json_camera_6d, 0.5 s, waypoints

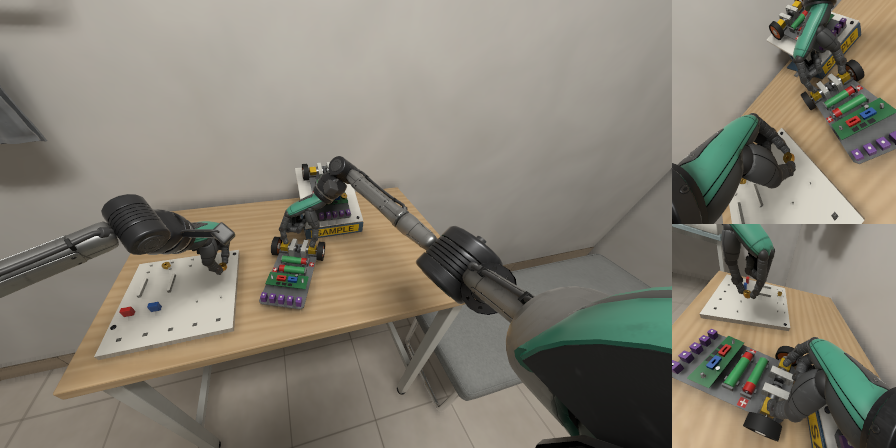R -99 47 643, -7 94 33, -99 -10 7, 37, tips 15 11 124, 15 83 125, 6 43 75, -10 40 66, -21 39 59. L -249 86 519, -3 77 63, -5 63 -77, 5, tips 15 -32 124, 16 -59 125, 7 -45 63, -10 -41 57, -22 -42 51. Base. Head -24 34. Camera 1346, 4 -78 -63
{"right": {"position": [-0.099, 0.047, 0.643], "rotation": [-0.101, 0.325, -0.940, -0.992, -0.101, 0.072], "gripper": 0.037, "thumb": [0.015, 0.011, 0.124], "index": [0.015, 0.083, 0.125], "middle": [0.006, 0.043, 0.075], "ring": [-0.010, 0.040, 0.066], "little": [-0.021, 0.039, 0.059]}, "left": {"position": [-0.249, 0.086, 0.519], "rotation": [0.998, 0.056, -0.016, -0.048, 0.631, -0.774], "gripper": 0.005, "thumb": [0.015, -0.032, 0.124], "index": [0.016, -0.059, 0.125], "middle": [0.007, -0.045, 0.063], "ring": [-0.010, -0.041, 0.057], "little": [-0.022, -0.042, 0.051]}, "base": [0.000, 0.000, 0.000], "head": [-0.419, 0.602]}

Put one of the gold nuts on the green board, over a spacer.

{"right": {"position": [-0.099, 0.054, 0.649], "rotation": [-0.099, 0.316, -0.944, -0.992, -0.109, 0.068], "gripper": 0.022, "thumb": [0.010, 0.015, 0.125], "index": [0.015, 0.082, 0.126], "middle": [0.006, 0.043, 0.074], "ring": [-0.010, 0.040, 0.066], "little": [-0.021, 0.039, 0.059]}, "left": {"position": [-0.133, 0.088, 0.525], "rotation": [0.973, -0.120, 0.198, 0.229, 0.625, -0.746], "gripper": 0.000, "thumb": [0.016, -0.042, 0.121], "index": [0.018, -0.049, 0.122], "middle": [0.007, -0.045, 0.062], "ring": [-0.010, -0.043, 0.056], "little": [-0.021, -0.041, 0.052]}, "base": [0.000, 0.000, -0.001], "head": [-0.417, 0.601]}
